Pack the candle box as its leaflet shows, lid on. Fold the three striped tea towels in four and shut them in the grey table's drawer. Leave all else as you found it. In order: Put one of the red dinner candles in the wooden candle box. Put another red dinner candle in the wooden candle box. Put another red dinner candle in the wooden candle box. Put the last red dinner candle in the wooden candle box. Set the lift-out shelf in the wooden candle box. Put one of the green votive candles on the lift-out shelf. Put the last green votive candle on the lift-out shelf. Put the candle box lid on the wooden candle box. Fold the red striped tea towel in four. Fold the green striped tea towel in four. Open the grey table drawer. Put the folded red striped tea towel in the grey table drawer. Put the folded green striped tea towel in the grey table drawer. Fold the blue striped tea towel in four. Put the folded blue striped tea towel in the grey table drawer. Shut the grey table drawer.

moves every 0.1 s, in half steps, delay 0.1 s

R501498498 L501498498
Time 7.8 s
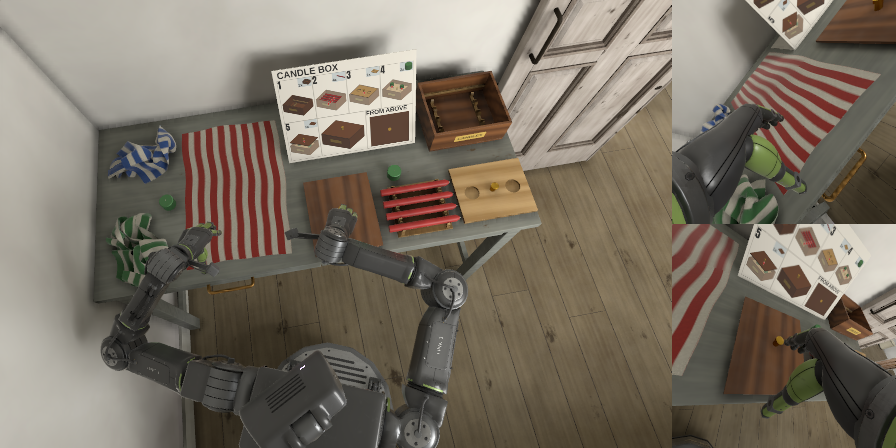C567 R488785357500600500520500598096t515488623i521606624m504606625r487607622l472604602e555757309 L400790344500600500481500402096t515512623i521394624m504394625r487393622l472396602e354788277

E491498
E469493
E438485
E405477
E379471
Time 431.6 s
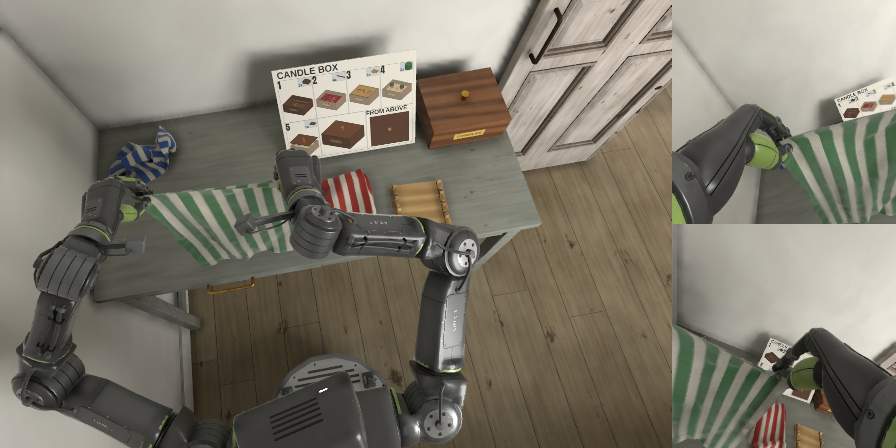C567 R464686348472589535492461592000t512541625i524547624m509554625r490543556l478542551e544695315 L400685336518588544526539412000t516457622i524445624m506447623r490457556l478458551e361708256

hold
hold
hold
hold
hold
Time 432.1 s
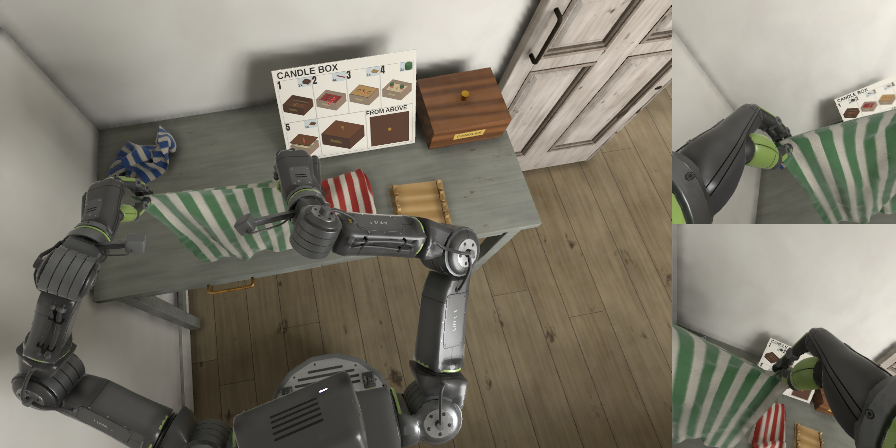C567 R464686348472589535492461592000t512541625i524547624m509554625r490543556l478542551e544695315 L400685336518588544526539412000t516457622i524445624m506447623r490457556l478458551e361708256

hold
hold
hold
hold
hold
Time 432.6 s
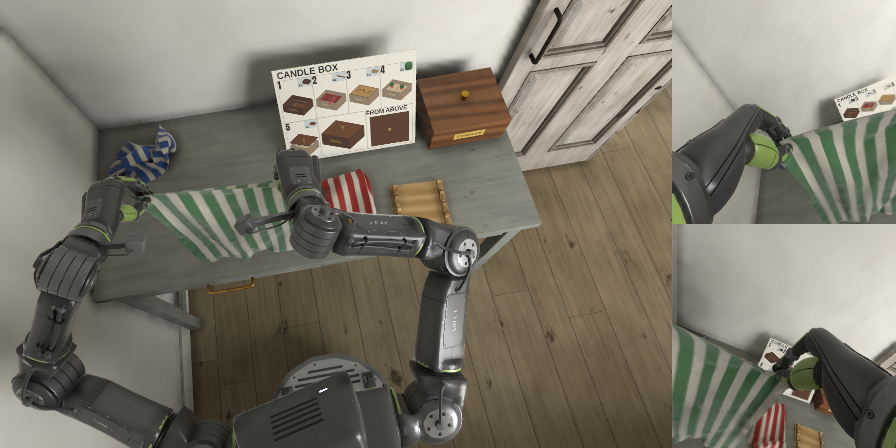C567 R464686348472589535492461592000t512541625i524547624m509554625r490543556l478542551e544695315 L400685336518588544526539412000t516457622i524445624m506447623r490457556l478458551e361708256

hold
hold
hold
hold
hold
R504502500 L503502499499500502500
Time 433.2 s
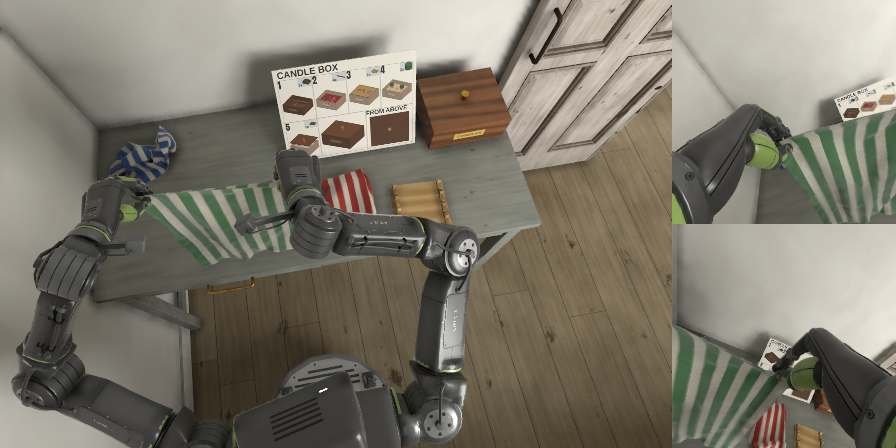C567 R464686348472589535492461592000t512541625i524547624m509554625r490543556l478542551e544695315 L400685336518588544526539412000t516457622i524445624m506447623r490457556l478458551e361708256

R506508502 L504508502
R509518506 L505518504498498504500
R510528508 L506528507
R508536512 L506534511500498504500
R508538518 L504536517500498506500
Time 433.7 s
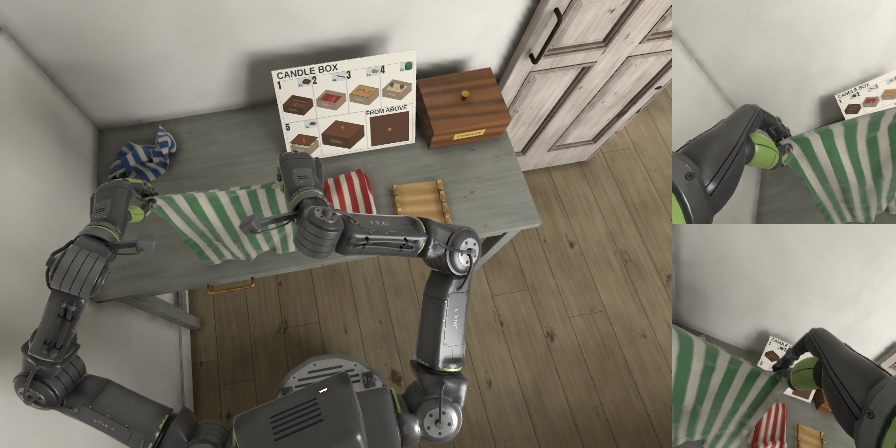C567 R465692351472589536492461592000t512541625i524547624m509554625r490543556l478542551e547700317 L400692338514589543526539412000t516457622i524445624m506447623r490457556l478458551e360711256

R506538522 L502536520
R505536526 L503536525
R505534530 L499532528
R504530532 L499530530
R502530533 L500528532
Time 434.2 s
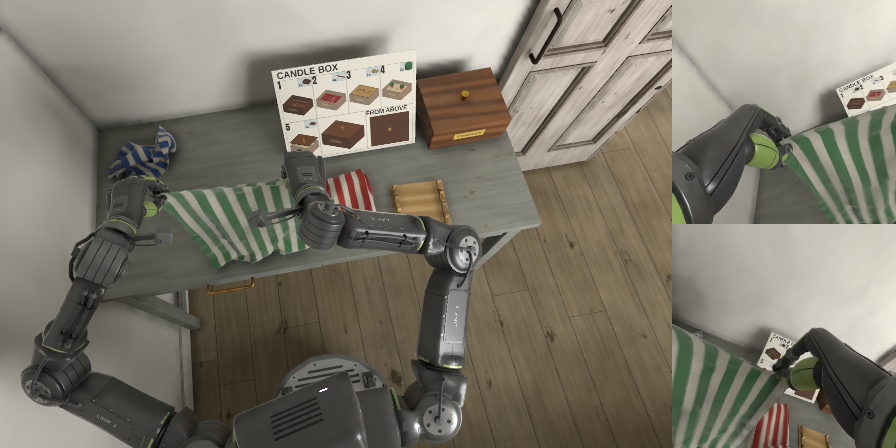C567 R466702358472589535492461592000t512541625i524547624m509554625r490543556l478542551e549707319 L400702346513589543526539411000t516457622i524445624m506447623r490457556l478458551e360715258

R501528535e503516503 L498526536e503508510
R500528537 L496526535
R500528537 L495524535
R499528534 L495526535
R497530533 L495528535
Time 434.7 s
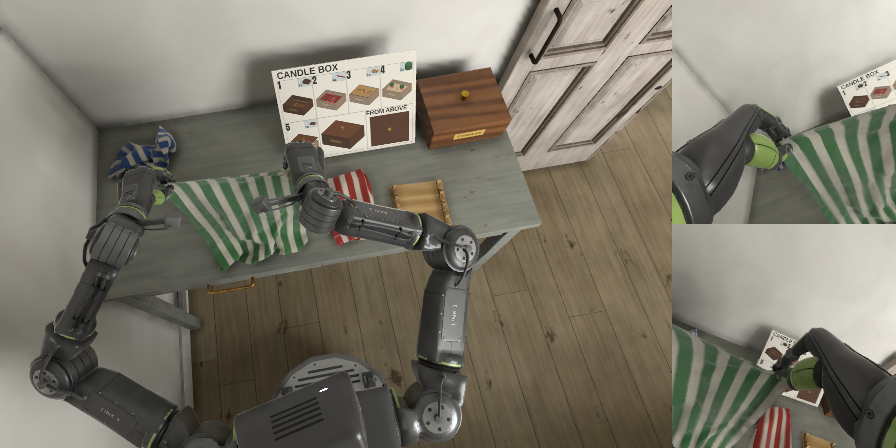C567 R464710369472589535492461592000t512541625i524547625m509554625r490543556l478542551e549712320 L399710356513589543526539411000t516457622i524445624m506447623r490457556l478458551e361718262

R496530535 L495528533
R496530535 L495528533
R497528533 L495528535
R497528533 L493528534
R499530534 L495528533
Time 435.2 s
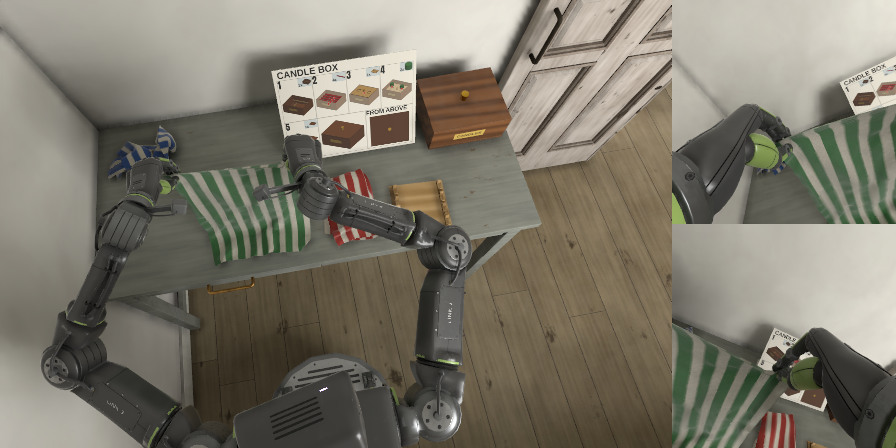C567 R462719378472589535492461592000t512541625i524547624m509554625r490543556l478542551e547718322 L397719366513590543526539411000t516457622i524445624m506447623r490457556l478458551e363722266

R499530534 L495528533
R498530532e495512502 L494528532
R498532532 L494530530
R498532532 L494530530
R498534532 L494530530501498498500
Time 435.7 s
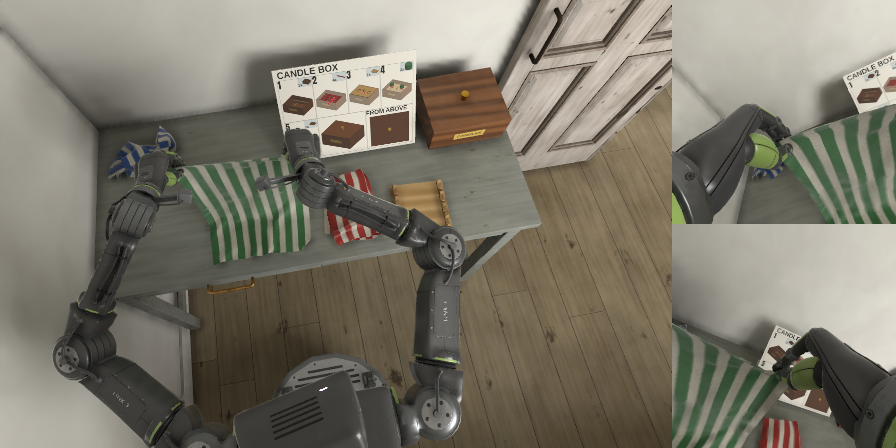C567 R461728388472589535492461592000t512541625i524547625m509554625r490543556l478542551e545722323 L396727375513590543525539411000t516457622i524445624m506447623r490457556l478458551e365726270

R499534530 L496532531
R499534530 L496532531e511506515
R499534530 L494532530e511506515
R497534529 L495530528
R498532532 L495532528
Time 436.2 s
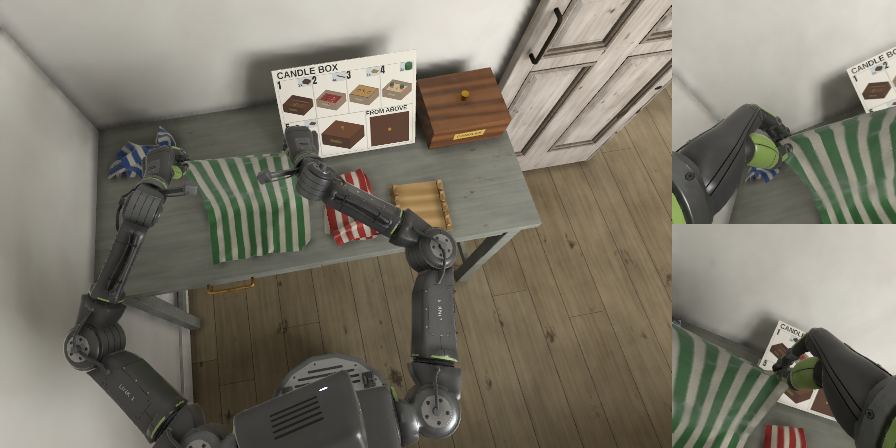C567 R459738397472589535492461592000t512541625i524547624m509554625r490543556l478542551e542727323 L394737384513589543526538411000t516457622i524445624m506447623r490457556l478458551e368729274

R499534530 L495534528
R497532529 L494532530
R499534530 L494532530
R499534530 L495532528
R499532530 L495530528
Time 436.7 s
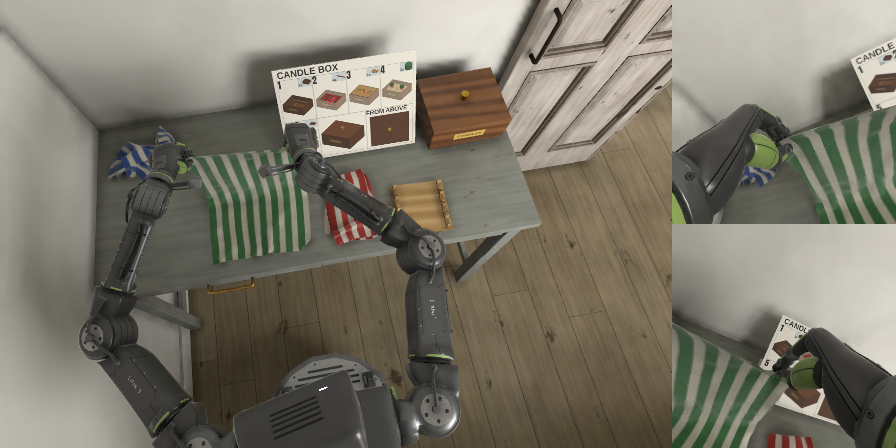C567 R457747405472589535492461592000t512541625i524547625m509554625r490543556l478542551e536731323 L392747393513590543526538411000t516457622i524445624m506447623r490457556l478458551e373733279

R499530528 L496528526
R500526522 L495524522
R500516515 L497514514
R501508507 L500508506
R504504502 L499502502
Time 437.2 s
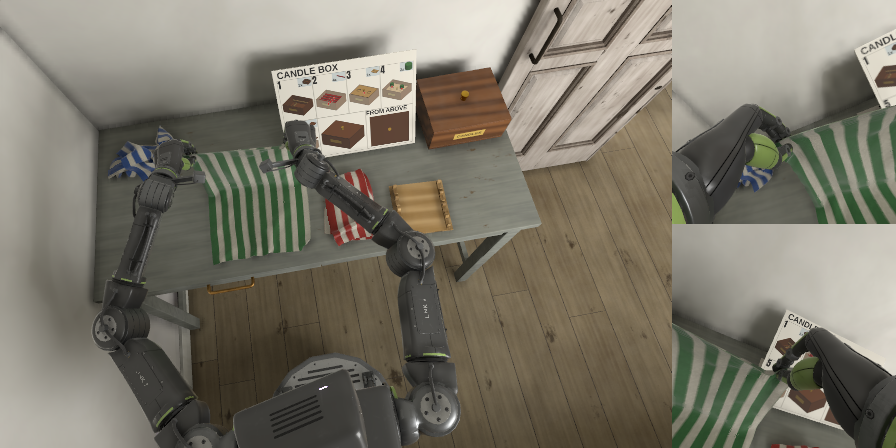C567 R456754411472589535492461592000t512541625i524547625m509554625r490543556l478542551e532734323 L391753398513589543526538411000t516457622i524445624m506447623r490457556l478458551e376735282

R504500500
hold
hold
hold
hold
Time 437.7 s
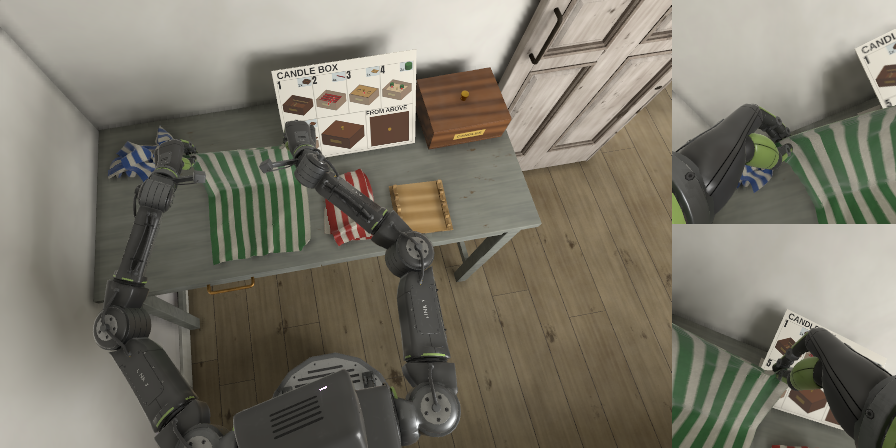C567 R456754411472589536492461592000t512541625i524547625m509554625r490543556l478542551e532734323 L391754399513589543526539412000t516457622i524445624m506447623r490457556l478458551e377735282

hold
hold
hold
hold
hold
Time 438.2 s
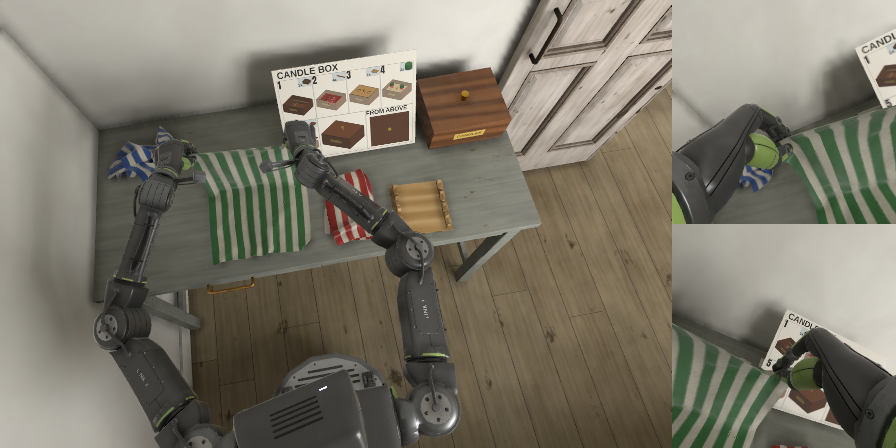C567 R456754411472589536492461592000t512541625i524547625m509554625r490543556l478542551e532734323 L391754399513589543526539412000t516457622i524445624m506447623r490457556l478458551e377735282

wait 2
R505500493 L501498492502500501500
R505504487 L503502488
R508510480503500499500 L504508480502500501500
R508514471 L506512470502500501500
R508518464504500500500e530514499 L507518462504500502500
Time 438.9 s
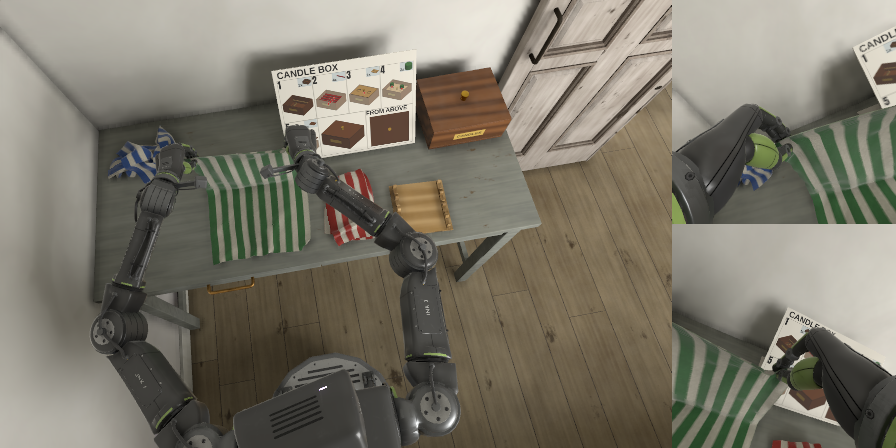C567 R457756407472589537492460591000t512541625i524547625m509554625r490543556l478542551e536737323 L392756395512589544526540412000t516457622i524445624m506447623r490457556l478458551e373738279

R509522461 L508522460504500500500e473516470
R510522459504500502500 L508524460504500500500
R508522460504500502500 L508522460504500502500
R509526463 L509526461
R509528463 L507526462
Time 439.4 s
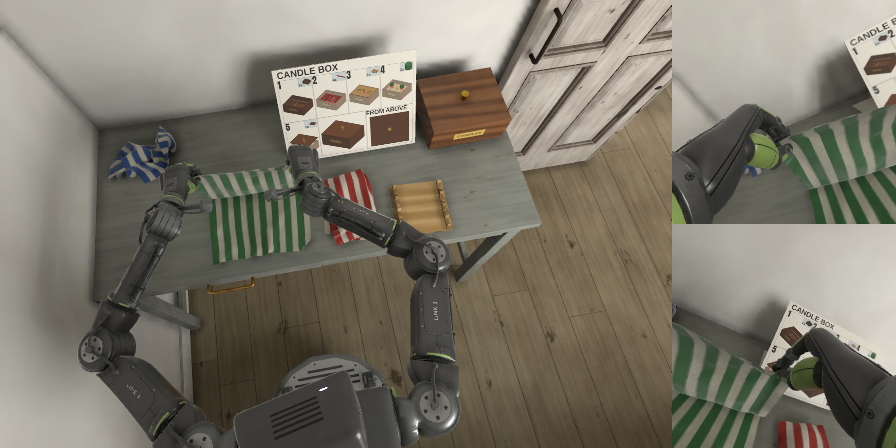C567 R458763397472587540492457590000t512541625i524547624m509554625r490543556l478542551e544742322 L394763385511587547525543414000t516457622i524445624m506447623r490457556l478458551e366742270

R509528463 L507528462
R511528463 L509528463
R510530465 L508528464
R509530467 L508528464
R508530464e513516494 L508528464
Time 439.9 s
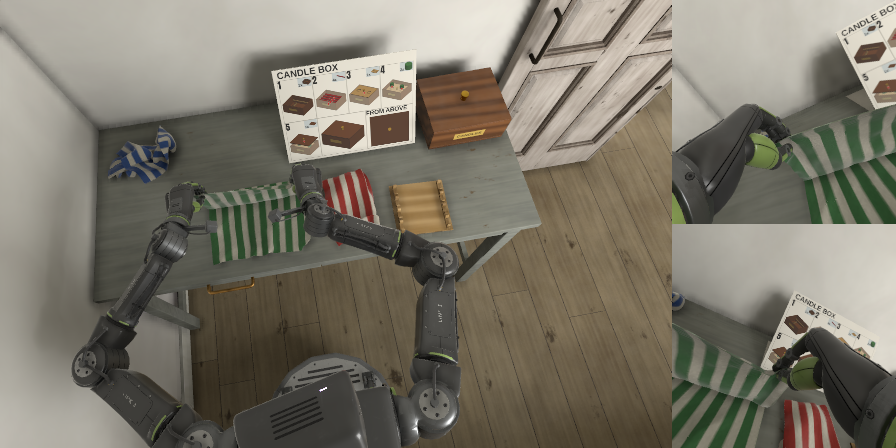C567 R460772388472587540492457590000t512541625i524547624m509554625r490543556l478542551e549748321 L395772375512587547525543414000t516457622i524445624m506447623r490457556l478458551e362747262

R510528465e515510495 L507528466
R509530467 L507530466
R508532469 L507532466
R509532471 L506532468
R508532471 L506532470
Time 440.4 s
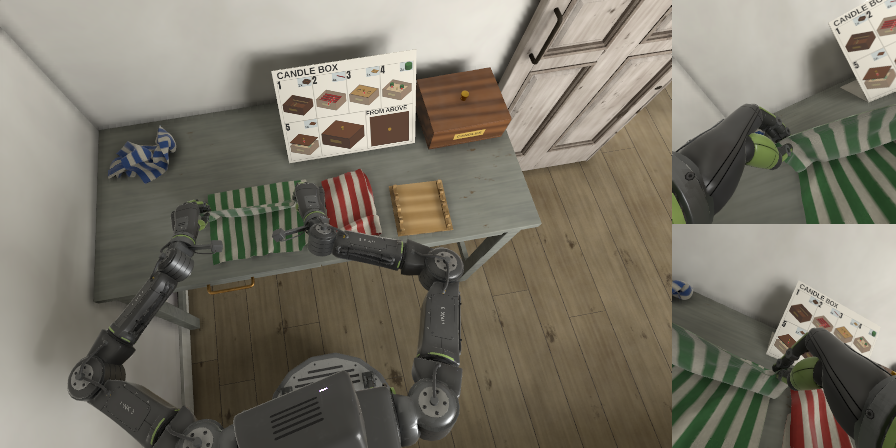C567 R462781379472587540493457590000t512541625i524547625m509554625r490543556l478542551e553753319 L397781366512587547525543414000t516457622i524445624m506447623r490457556l478458551e360751255

R508534471 L508532471e493506480
R508534471 L508534471
R508536471 L507534473
R509534473 L507534473
R509534473 L505534472
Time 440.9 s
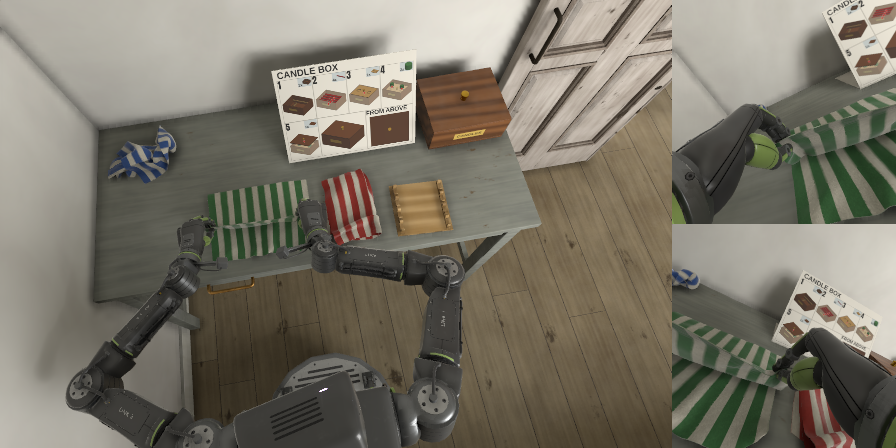C567 R463791371472587540492457590000t512541625i524547624m509554625r490543556l478542551e556760316 L398791359512587547525543414000t516457622i524445624m506447623r490457556l478458551e358754250

R507536473e506516491 L507536473
R508536475 L506536474
R508536475 L506534474
R507534477 L505532476
R506528481 L504528480
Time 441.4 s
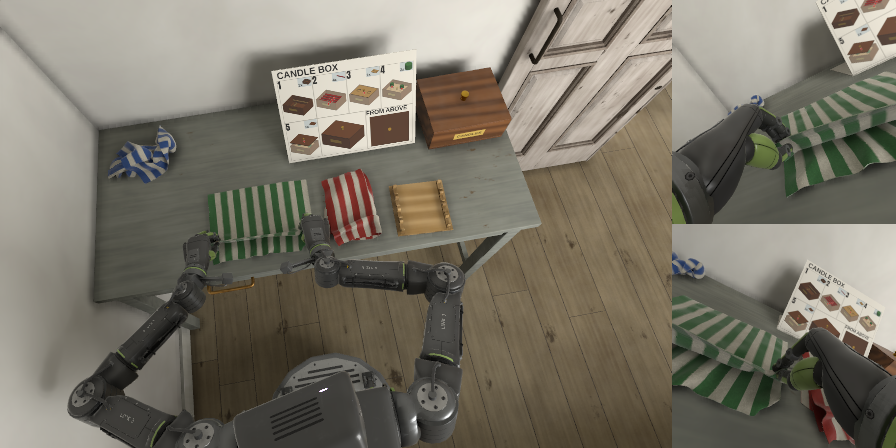C567 R465801365472587540492457590000t512541625i524547624m509554625r490543556l478542551e557766313 L400801352512587547525544414000t516457622i524445624m506447623r490457556l478458551e358759245

R505518487 L503518486
R503510493 L501510492
R503504497 L502504496
hold
hold
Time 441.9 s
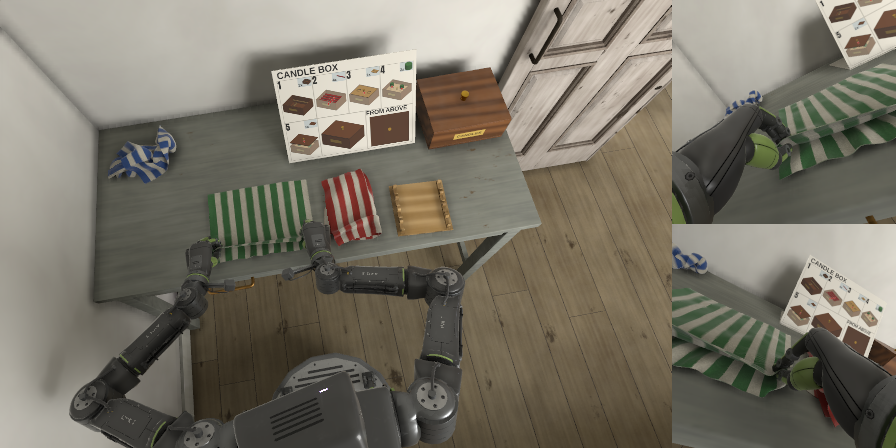C567 R465805363472587540492457590000t512541625i524547624m509554625r490543556l478542551e557768312 L400805350512587547525543414000t516457622i524445624m506447623r490457556l478458551e359760243

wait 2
R503498499t505525489i496490495m497489494r500500501 Lt502483493i498508497m500507497r500500501
R503500497t504514495i499500500m497494497r500500503l500500502 L501498498t500494497i499502499m500501499l501501503
R504500495t503496499i501511501m498505499r500498505l501497505 L502498494t499507501i500496500m500494501r500502505l501503505
R504498491t503495500i501510501m498503500r500497508l500498505 L502498490t499512502i500493501m500491502r500503508l500502504
R505496483t503486500i500516500m499511500r500498506l500499503 L505496483t499515502i500491501m500489502l500501503
R505496476t501491501i499508500m499505501r500499505l500500502e504498500 L507494477r500501505
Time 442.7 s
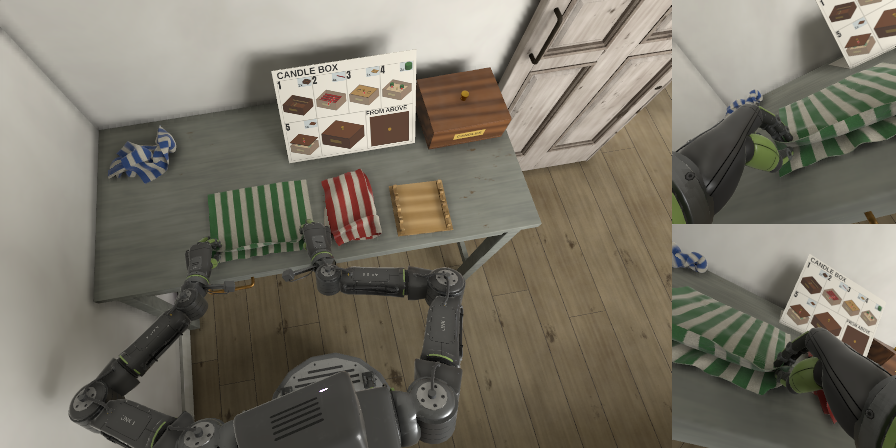C567 R465805361472587540492457590008t515536624i524559626m506559625r490540564l478539556e558768311 L400805348512587547525543414014t515467624i523438625m506438625r490460563l478461556e358760242

R507494473t500492500i499507499m500507500r500500502 L509494473t500505500m500496500l501500502
R506492470t500496500i500503500l501500502 L508492471t500502500i500498500m500498500
R506488470m500503500 L508488471l501500502
R506480474t500496500i500503500m500503500l500500502 L509480473t500503500i500497500m500497500
R504466484 L505466483t500502500m500498500
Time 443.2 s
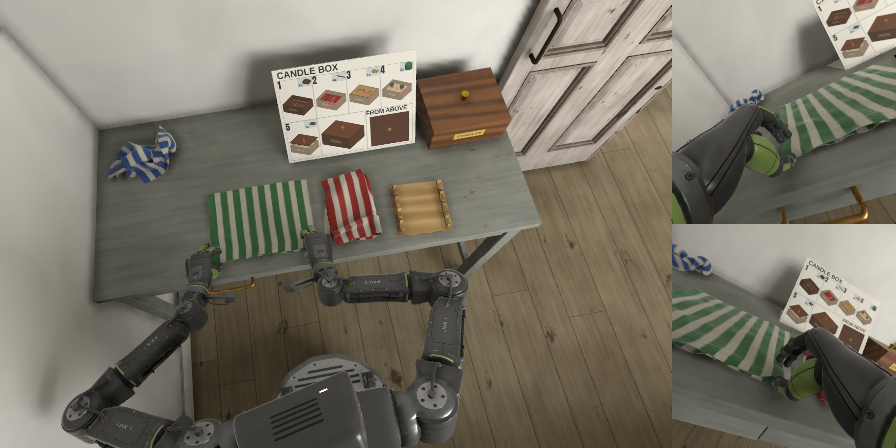C567 R467802354472587540492457590024t515528624i524566625m506566625r490540566l479539559e560768311 L402802341511587547525544414025t515473624i523433625m506433626r490460566l479461559e356758237

R502452494t500496500i500504500m500504500l500500501e499478513 L502452494t500504500i500496500m500496500l500500501
R503446499e498472514 L503446499i500498500e492470503
R503446499t500496500i500504500m500504500e499474513 L503446499t500504500i500497500m500496500
R501446498e497476512 L503444499
R503450499e500478511 L503448499i500498500
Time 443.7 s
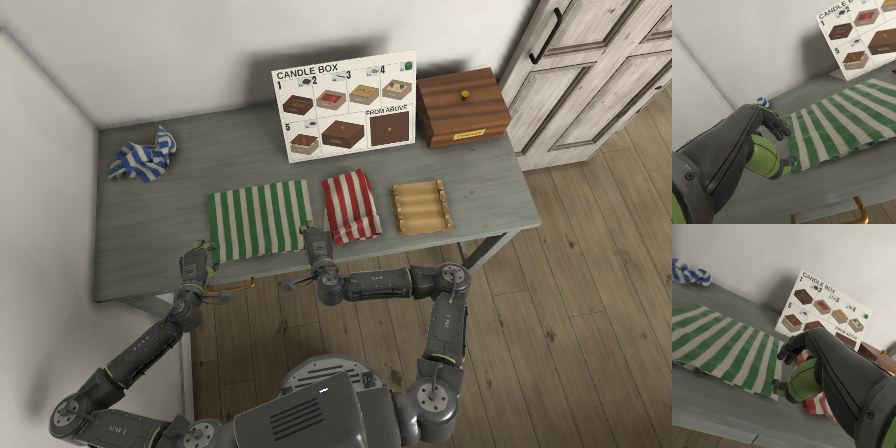C567 R467789353472587540492457590034t515522624i523572625m506572625r490540566l478539560e560762314 L402789340512587547525543414035t515478624i523429625m506428626r490460566l478461559e354751237

R501466498 L503466499
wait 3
R503498499
hold
R504498500
hold
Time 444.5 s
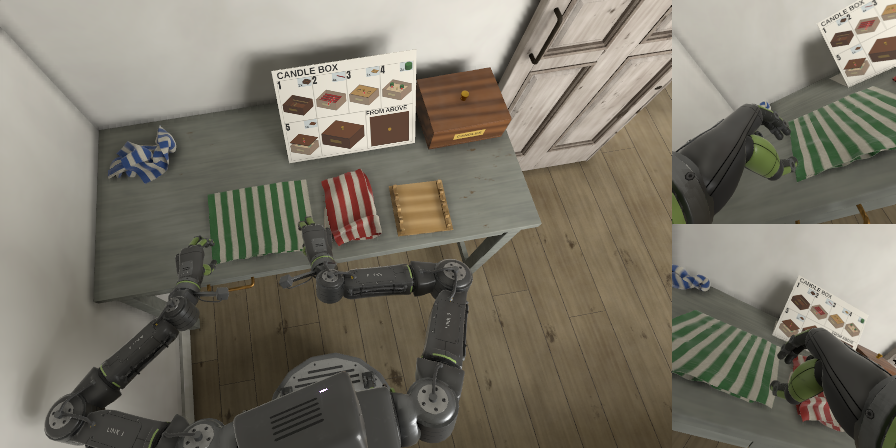C567 R467785353472587540492457590035t515522624i523572625m506572625r490540566l478539560e560760315 L402785340512587547525543414036t515479624i523428625m506427626r490460566l478461559e354749237

hold
hold
B500497501
B499487504
B498473508
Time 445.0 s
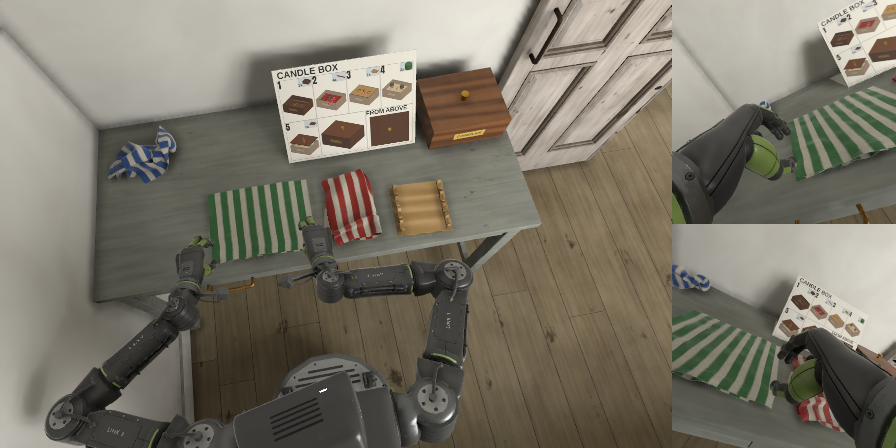C567 R467785353472587540492457590035t515522624i523572625m506572625r490540566l478539560e562760315 L402785340512587547526543414036t515479624i523428625m506427626r490460566l478461559e356749236

B498459511
B497449514
B497443516
B497441517
B497442517
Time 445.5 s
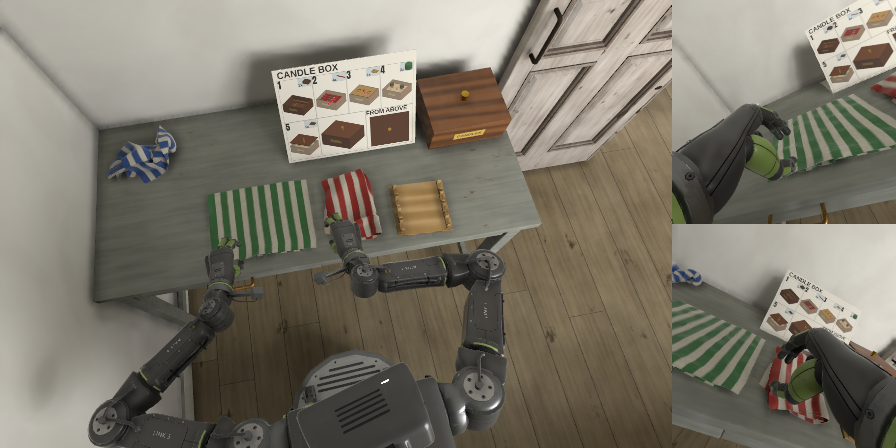C567 R490785356469587538487457589035t515522624i523572625m506572625r490540566l478539560e585760323 L426784340509587548530544415036t515479624i523428625m506427626r490460566l478461559e383750234

B497448515
B498457512
B498468509
B499481506
hold
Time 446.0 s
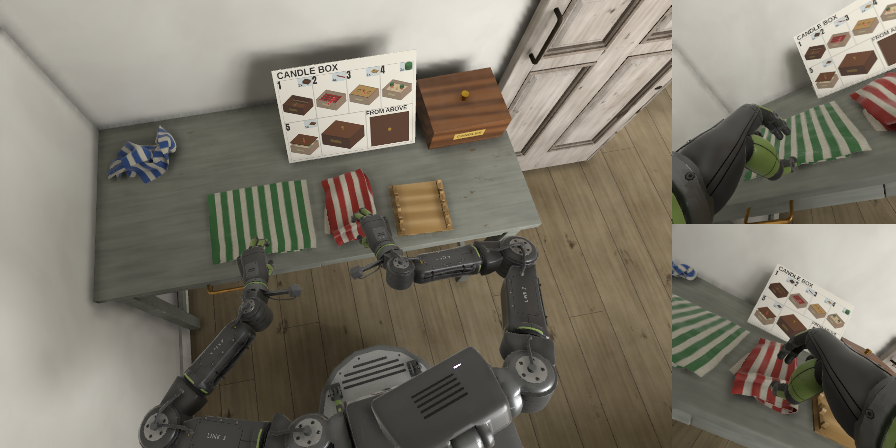C567 R506785360467587536483457589035t515522624i523572625m506572625r490540566l478539560e601760331 L442784340506587548534544417036t515479624i523428625m506427626r490460566l478461559e404749232

hold
hold
hold
hold
hold
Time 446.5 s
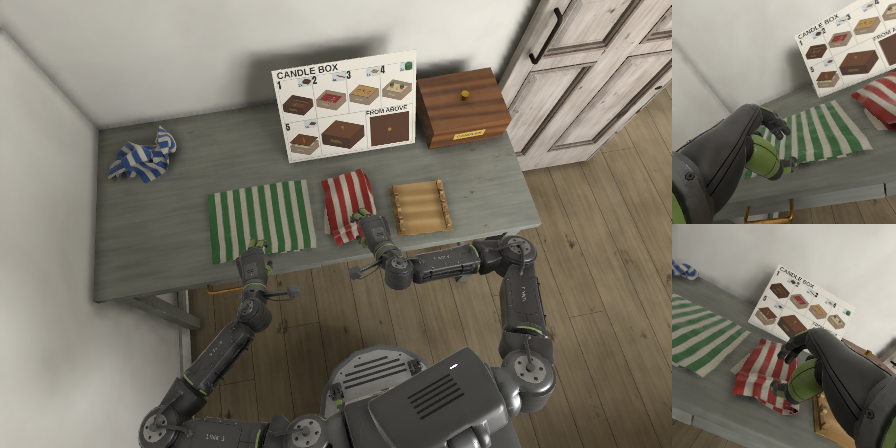C567 R504785359468587537483457589035t515522624i523572625m506572625r490540566l478539560e601760331 L441785340507587548534543417036t515479624i523428625m506427626r490460566l478461559e404749232

hold
hold
hold
hold
R508496502498498499500 L499500493501500503500
